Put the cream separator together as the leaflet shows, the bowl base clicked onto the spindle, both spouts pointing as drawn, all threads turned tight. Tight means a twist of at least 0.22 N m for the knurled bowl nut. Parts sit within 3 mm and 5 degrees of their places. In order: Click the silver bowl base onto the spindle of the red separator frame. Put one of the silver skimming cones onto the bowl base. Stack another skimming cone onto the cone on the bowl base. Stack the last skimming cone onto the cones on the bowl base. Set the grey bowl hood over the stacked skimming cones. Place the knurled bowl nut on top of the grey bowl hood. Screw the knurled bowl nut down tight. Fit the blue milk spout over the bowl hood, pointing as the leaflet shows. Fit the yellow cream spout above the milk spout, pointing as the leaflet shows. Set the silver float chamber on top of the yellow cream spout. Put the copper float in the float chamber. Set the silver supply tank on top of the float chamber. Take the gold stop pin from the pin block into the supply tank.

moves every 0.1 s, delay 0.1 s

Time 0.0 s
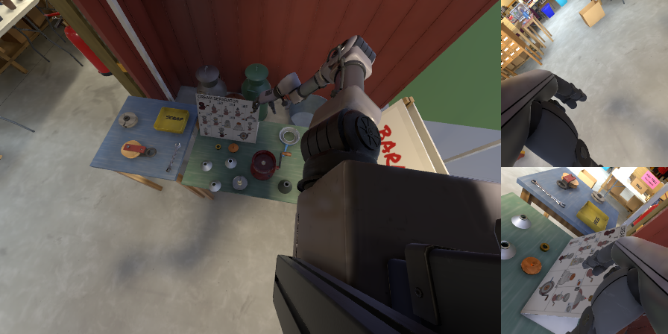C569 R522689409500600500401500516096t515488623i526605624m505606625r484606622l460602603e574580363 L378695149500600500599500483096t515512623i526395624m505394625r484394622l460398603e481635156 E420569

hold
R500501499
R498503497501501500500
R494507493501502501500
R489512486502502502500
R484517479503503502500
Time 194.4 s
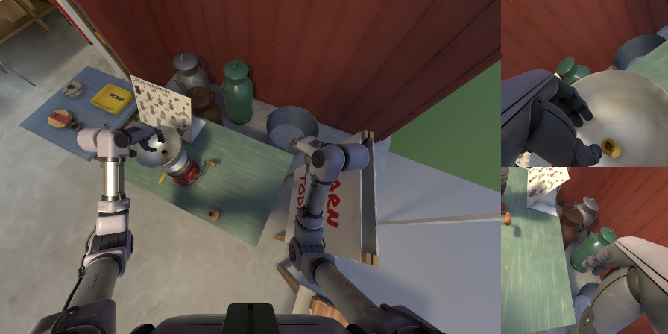C568 R550644315500600500450500586096t515488623i526605624m505606625r484606622l460602603e546643234 L402652336501600501458501409032t515476624i523429625m505430625r489460566l473462560e402628238 E500569

L526485466499514500500
L531493459499515499500
L534500456499515499500
L533506456499515499500
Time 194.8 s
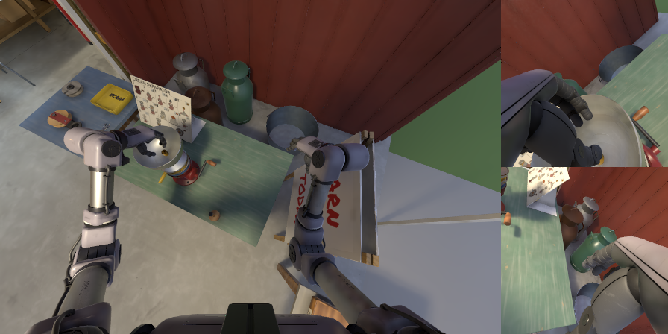C568 R550644315500600500450500586096t515488623i526605624m505606625r484606622l460602603e546643234 L412644323501600501442501418033t515477624i523429625m505429625r489460566l473462560e396627230 E500569

L532513458499515499500
L530519461499515499500
L529526464500515500500
L527533466500515500500
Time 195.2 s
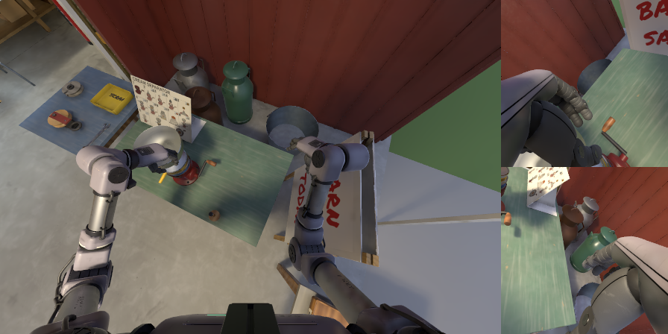C568 R550644315500600500450500586096t515488623i526605624m505606625r484606622l460602603e546643234 L425648306501600500427501432033t515477624i523429625m505429625r489460566l473462560e394629217 E500569

L524538469499515499500
L522542471499515499500
L521545472500515500500
L521548473500514500500
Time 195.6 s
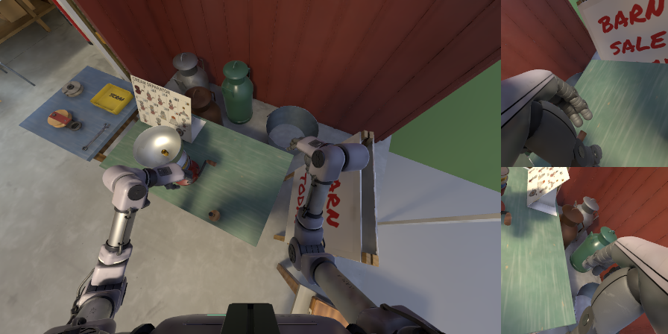C568 R550644315500600500450500586096t515488623i526605624m505606625r484606622l460602603e546643234 L435663293501600500414501449033t515477624i523429625m505429625r489460566l473462560e403637206 E500569

L520549474500514500500
L520549474500515501500
L520547474500515501500
L521548474500515500500
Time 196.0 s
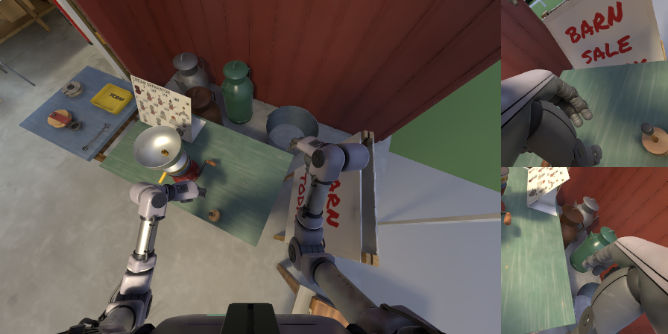C568 R550644315500600500450500586096t515488623i526605624m505606625r484606622l460602603e546643234 L443683282501600500405501468033t515477624i523429625m505429625r489460566l473462560e420644198 E500569

L520548475500514500500
L518546475500513501500
L513529483500509501500
L505511494
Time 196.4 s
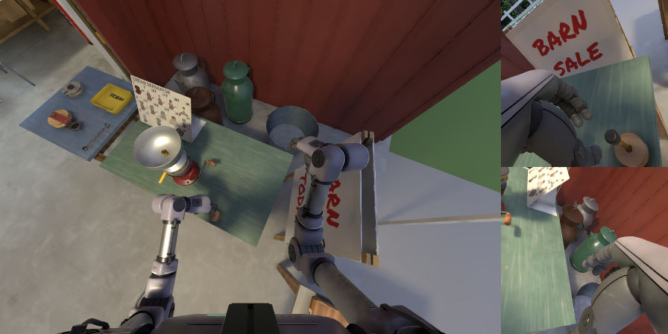C568 R550644315500600500450500586096t515488623i526605624m505606625r484606622l460602603e546643234 L452703272500600500401500488033t515477624i523429625m505429625r489460566l473462560e435647193 E500569

hold
hold
hold
hold
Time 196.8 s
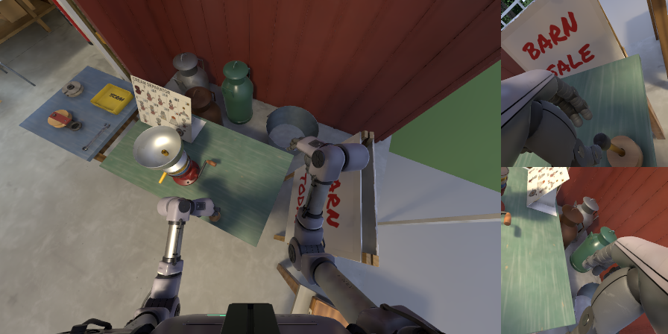C568 R550644315500600500450500586096t515488623i526605624m505606625r484606622l460602603e546643234 L453705270500600500400500491033t515477624i523429625m505429625r489460566l473462560e437647193 E500569

L499509499
L498518498
L499522498
L499518499
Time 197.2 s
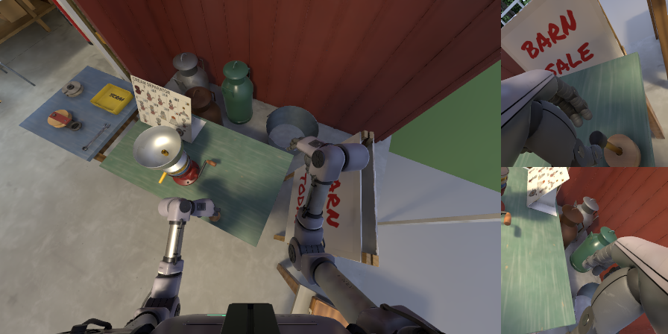C568 R550644315500600500450500586096t515488623i526605624m505606625r484606622l460602603e546643234 L453709270500600500400500491033t515477624i523429625m505429625r489460566l473462560e437647193 E500569

L500511500
hold
hold
Lt500499500i500502500m500502500
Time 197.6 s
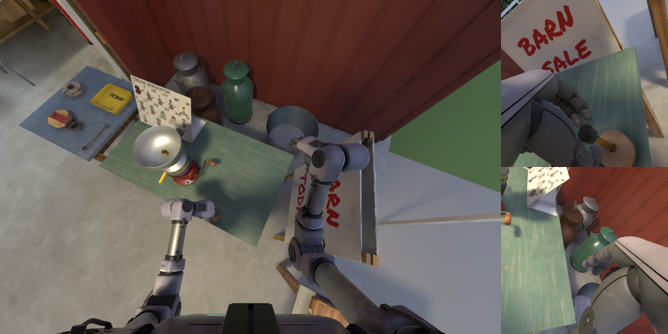C568 R550644315500600500450500586096t515488623i526605624m505606625r484606622l460602603e546643234 L452714270500600500400500491033t515477624i523429625m505429625r489460566l473462560e438648194 E500569

Lt500496500i500505500m500505500
Lm500505500
Lt500496500i500505500m500505500
Lt500497500i500505500m500505500
Lt500497500i500505500m500505500
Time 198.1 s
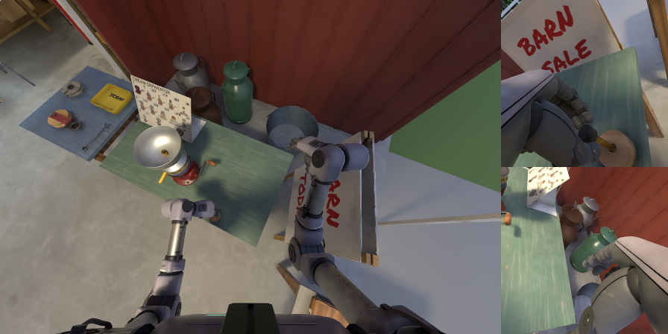C568 R550644315500600500450500586096t515488623i526605624m505606625r484606622l460602603e546643234 L452714270500600500400500491025t515473624i522434625m505434625r489460566l473462560e438647194 E500569

Lt500497500i500505500m500506500
Lt500497500i500505500m500506500
Lt500501500i500505500m500503500
Li499506500m500500499
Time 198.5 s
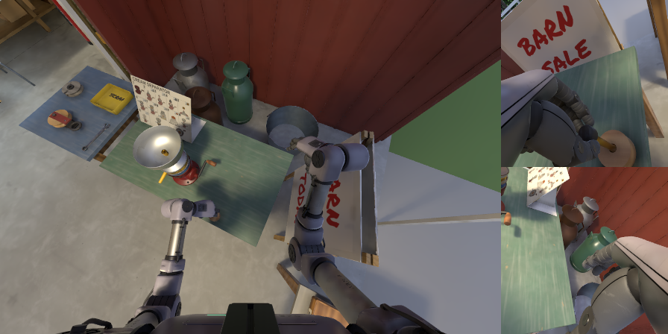C568 R550644315500600500450500586096t515488623i526605624m505606625r484606622l460602603e546643234 L452714270500600500400500491017t515471624i522439626m505440626r489460566l473462560e438647194 E500569

Lt501492498i500503499m500504498r500500499l500500499
Lt501482496i500505498m500507497r500500497l500500497
Lt501485497i500503498m500506498
Lt501485496i500505497m500507497r500500497
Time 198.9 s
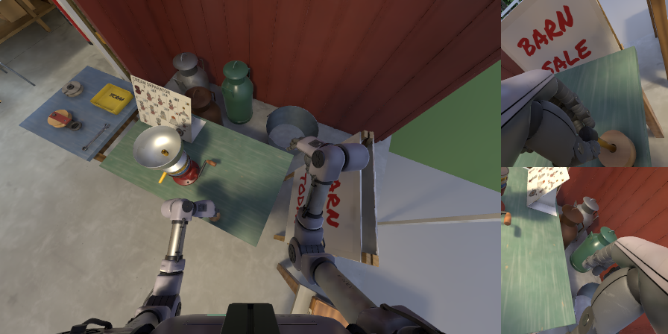C568 R550644315500600500450500586096t515488623i526605624m505606625r484606622l460602603e546643234 L452714270500600500400500491015t515471624i521441626m505441625r489460565l473462559e438647194 E500569

Li499507497m500508496r500500497l500500498
Ll500500498
Lr500500497l500500498
L500498500r500499497l500500498
L500485500
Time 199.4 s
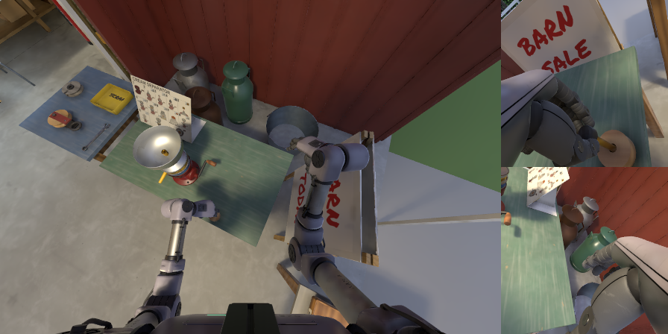C568 R550644315500600500450500586096t515488623i526605624m505606625r484606622l460602603e546643234 L452714270500600500400500491014t515470624i521441625m505441625r489460560l473462555e438647194 E500569

L499469501500499500500r500499497l500499498
L496456506500496500500
L492450511500494500500t501484495m500509496r500499498l500499498
L488449516499492499500t501482494i499508497m500510495
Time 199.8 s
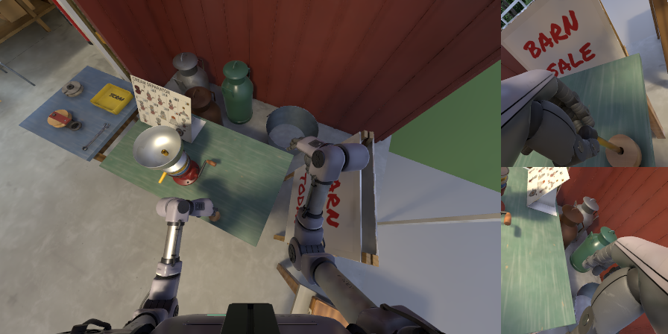C568 R550644315500600500450500586096t515488623i526605624m505606625r484606622l460602603e546643234 L452703270500600500401500489014t515470624i521441625m505441625r488459557l473462553e436647192 E500569

L485447519499491499500t502480493i499509497m500511495r500498499l500499499
L485449520500492500500l500499499
L485449520500492500500
L484449521500492500500m500512495l500499499
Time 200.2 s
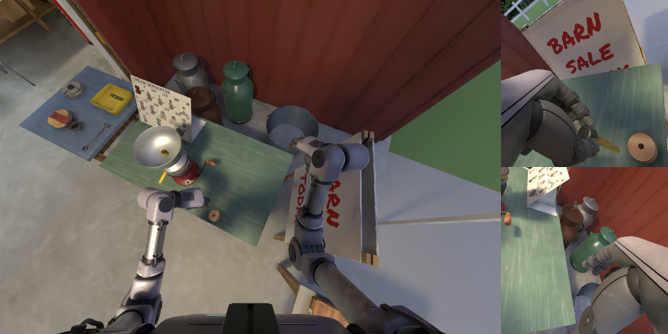C568 R550644315500600500450500586096t515488623i526605624m505606625r484606622l460602603e546643234 L446682277500600500403500477013t515469624i521441625m505441625r488457556l472461551e423645196 E500569

L483450521500491499500
L484449522500491499500
L484449521500492500500
L485450522500492500500
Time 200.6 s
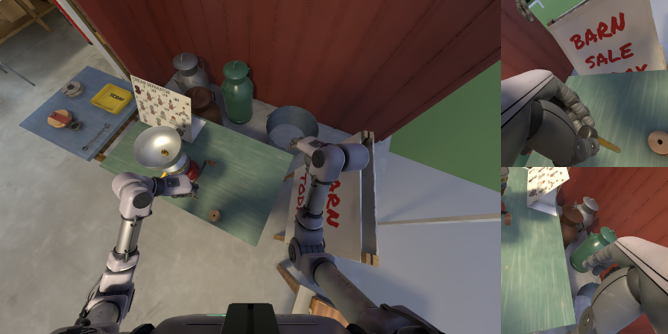C568 R550644315500600500450500586096t515488623i526605624m505606625r484606622l460602603e546643234 L440661286500600500406500465013t515469624i521441625m505441626r488457555l472460550e404637205 E500569

L484451522500492500500
L483452523500491499500
L481454524500491499500
L480460525500492500500
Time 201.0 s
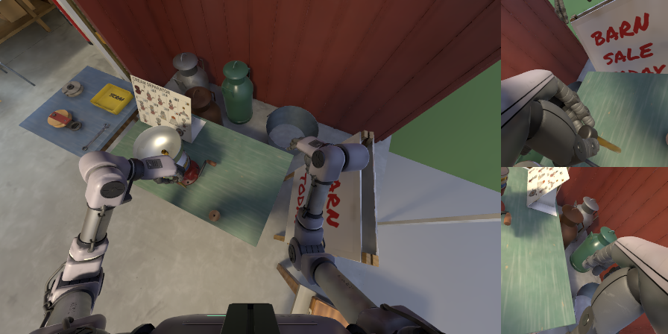C568 R550644315500600500450500586096t515488623i526605624m505606625r484606622l460602603e546643234 L433640295500600500411500455013t515469624i521441625m505441626r488457555l472460550e388624216 E500569

L479465528500492500500
L477471532500491500500
L474476535500491500500
L471484538500492500500
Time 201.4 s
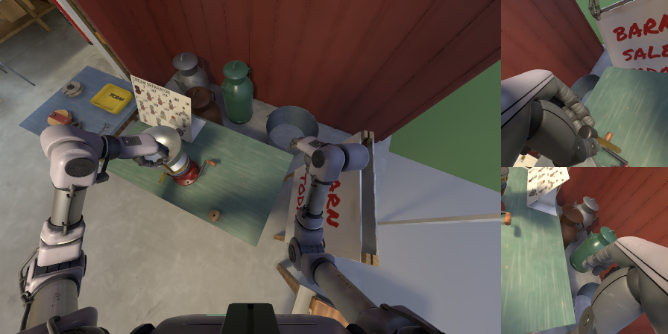C568 R550644315500600500450500586096t515488623i526605624m505606625r484606622l460602603e546643234 L424625306500600499417500444013t515469624i522441625m505441626r488457555l472460550e383616227 E500569

L470491540500492500500
L469500541501492501500
L471507538501492501500
L474516533500491501500
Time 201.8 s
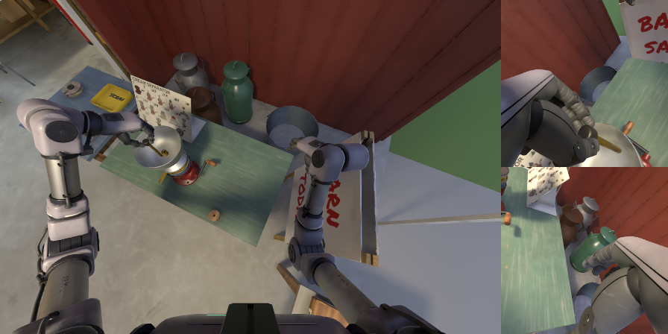C568 R550644315500600500450500586096t515488623i526605624m505606625r484606622l460602603e546643234 L412621323501600499424500435013t515469624i522441625m505441626r488457555l472460550e389616241 E500569

L479523528500491501500
L486534520501492501500
L491539512501492501500
L495528505
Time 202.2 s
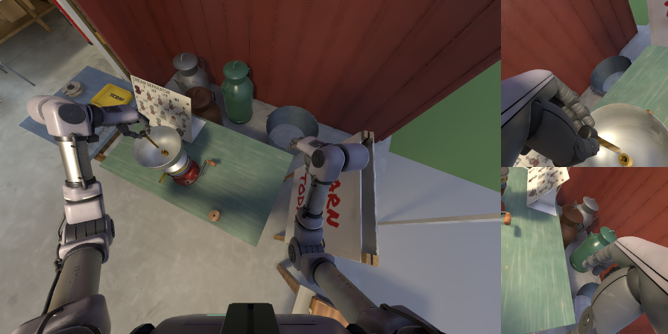C568 R550644315500600500450500586096t515488623i526605624m505606625r484606622l460602603e546643234 L403630334501600499433500426013t515469624i522441625m505441626r488457555l472460550e396618247 E500569

hold
Lt501481494m500513494
hold
L500501499500499501500
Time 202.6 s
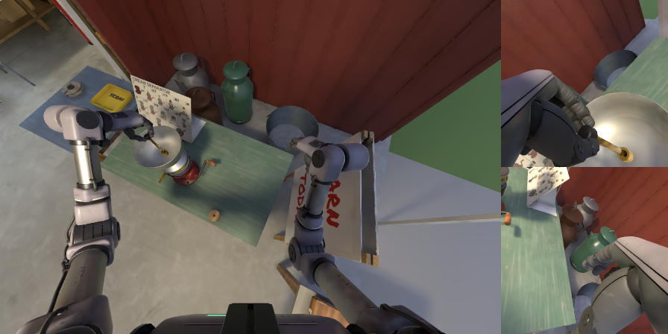C568 R550644315500600500450500586096t515488623i526605624m505606625r484606622l460602603e546643234 L402636336501600500436500423013t515469624i521441625m505441626r488457555l472460550e397620246 E500569

hold
L501506500501500501500
L502516500502501502500
L502523499502500502500
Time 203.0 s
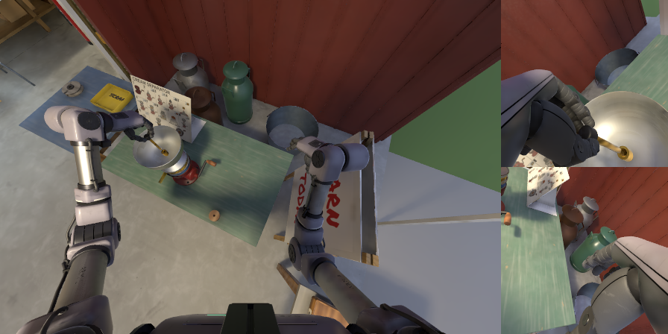C568 R550644315500600500450500586096t515488623i526605624m505606625r484606622l460602603e546643234 L402637336500600500436500423013t515470624i521442625m505441625r488457555l472460550e398621246 E500569

L502522499
L500518499501500500500
L499517500
L500514500
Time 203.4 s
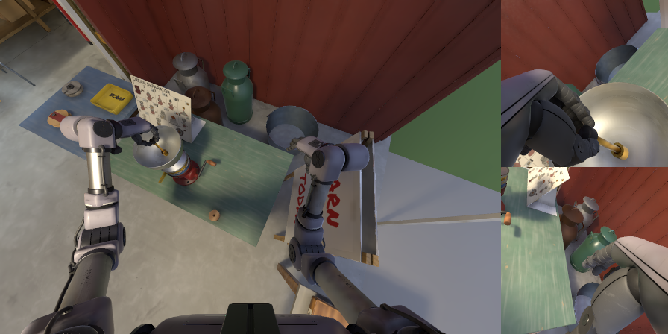C568 R550644315500600500450500586096t515488623i526605624m505606625r484606622l460602603e546643234 L402646336498600502436500423013t515470624i521442625m505441625r488457555l472460550e400624243 E500569

hold
L500502500
hold
hold
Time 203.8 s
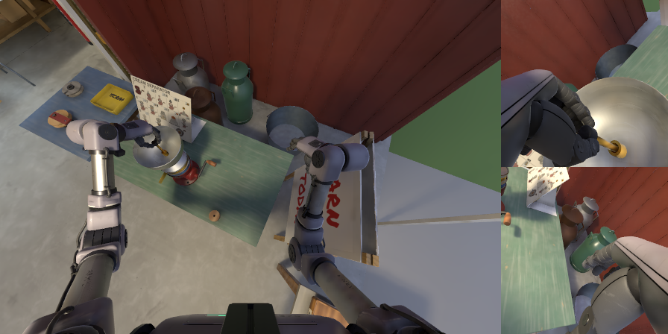C568 R550644315500600500450500586096t515488623i526605624m505606625r484606622l460602603e546643234 L402649336498600503436501423013t515470624i521442625m505441625r488457555l472460550e400625242 E500569

Lt500490497i500504499m500507497
Lt500499500i500501500m500501500
Lt500501500i500499500m500499500
hold
Lt500500499i500499500m500499500
Lt500501500i500498500m500499500
Lt500504500i501494500m500495500
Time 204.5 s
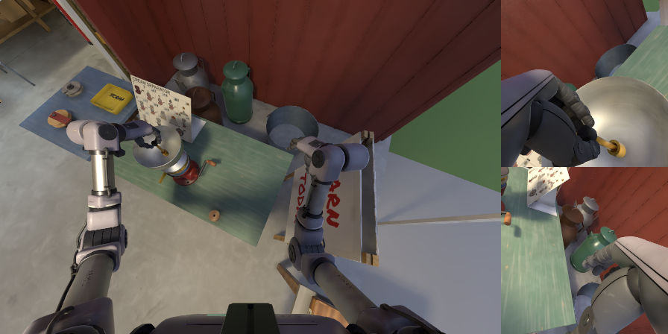C568 R550644315500600500450500586096t515488623i526605624m505606625r484606622l460602603e546643234 L402650336498600503436501423017t515472624i522440625m505439626r488457555l472460550e400625242 E500569

Lt500508500i501490500m500489499r500502504l500501504
Lt500506500i501492500m500491499r500503506
Lt500502500m500495500r500502507l500501504
Lt500498500r500501506l500501504
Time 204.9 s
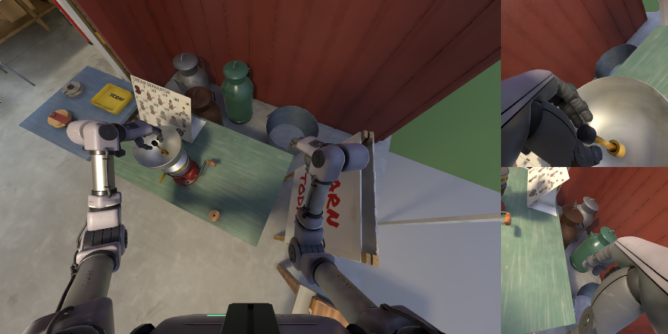C568 R550644315500600500450500586096t515488623i526605624m505606625r484606622l460602603e546643234 L402650335498600503436501423033t515479624i522431625m505430625r488459560l472461554e400625242 E500569

Lr500501505l500501504
Ll500501504
hold
hold
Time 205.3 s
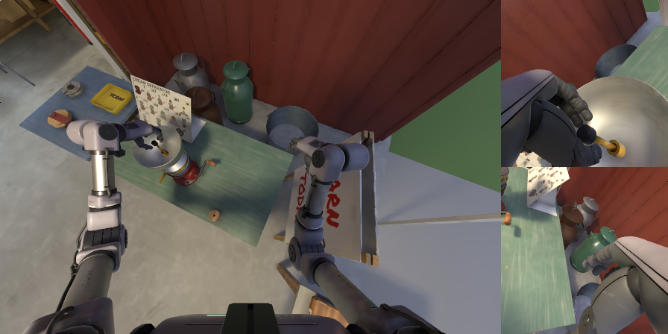C568 R550644315500600500450500586096t515488623i526605624m505606625r484606622l460602603e546643234 L402650335498600503436501423031t515476624i523430625m505430626r489460566l473462558e400625242 E500569

L500487500
L498474500
L488467501
L477471500
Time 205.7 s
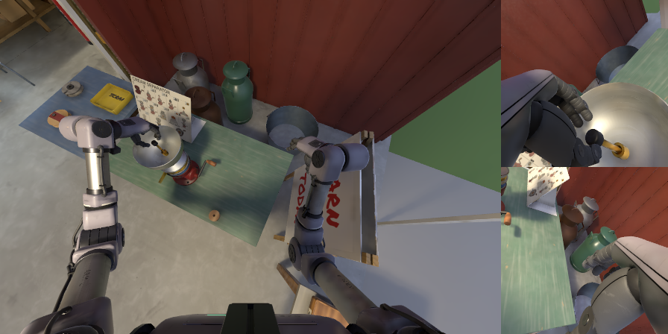C568 R550644315500600500450500586096t515488623i526605624m505606625r484606622l460602603e546643234 L402643336498600503436501423031t515476624i523430625m505430626r489460566l473462559e399624243 E500569

L465479500
L457484500
L453489500
L453493499
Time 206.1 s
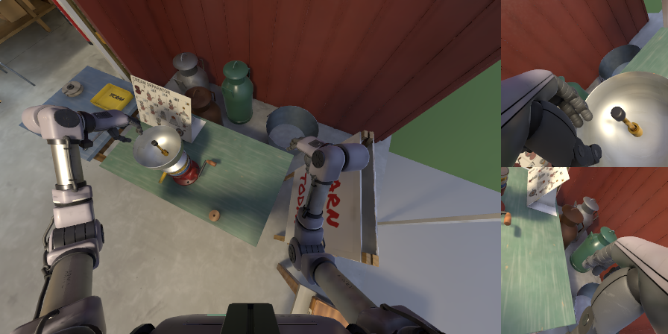C568 R550644315500600500450500586096t515488623i526605624m505606625r484606622l460602603e546643234 L387634336498600502436501423031t515476624i523430625m505430626r489460566l473462559e390615244 E500569

L457500499
L464505500
L479506500
hold
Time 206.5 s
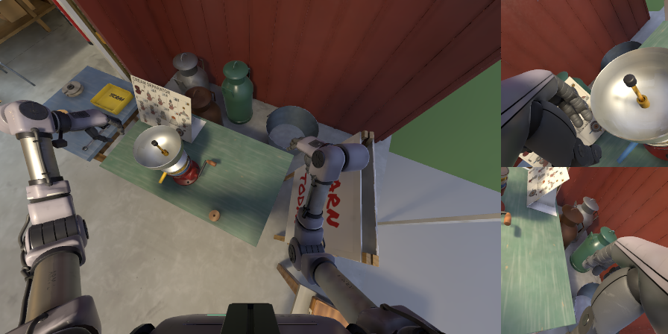C568 R550644315500600500450500586096t515488623i526605624m505606625r484606622l460602603e546643234 L371635335499600502436501423031t515476624i523430625m505430626r489460566l473462559e385607246 E500569

hold
hold
hold
hold
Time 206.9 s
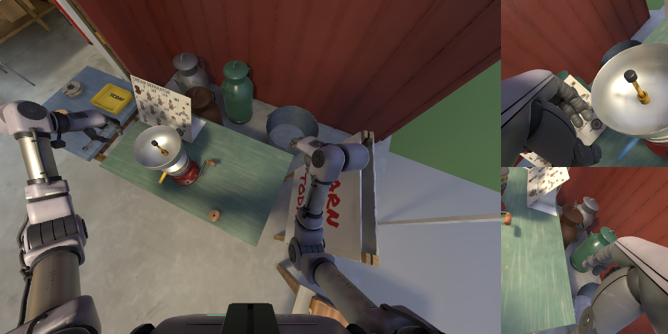C568 R550644315500600500450500586096t515488623i526605624m505606625r484606622l460602603e546643234 L370635335498600503436501423031t515476624i523430625m505430626r489460566l473462559e385607246 E500569

hold
hold
hold
hold
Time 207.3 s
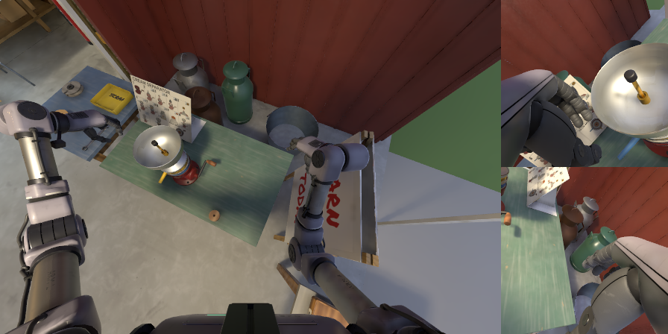C568 R550644315500600500450500586096t515488623i526605624m505606625r484606622l460602603e546643234 L370635335498600503436501423031t515476624i523430625m505430626r489460566l473462559e385607246 E500569

hold
hold
hold
hold
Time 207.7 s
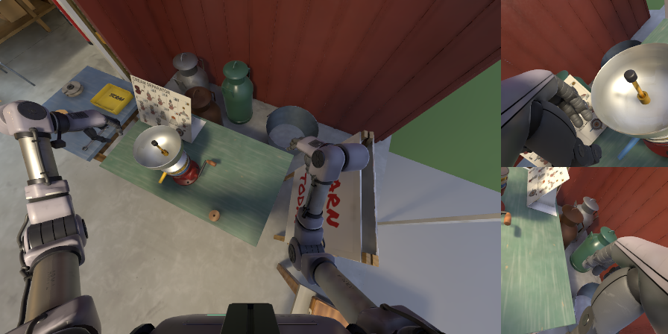C568 R550644315500600500450500586096t515488623i526605624m505606625r484606622l460602603e546643234 L370635335498600503436501423031t515476624i523430625m505430626r489460566l473462559e385607246 E500569

done
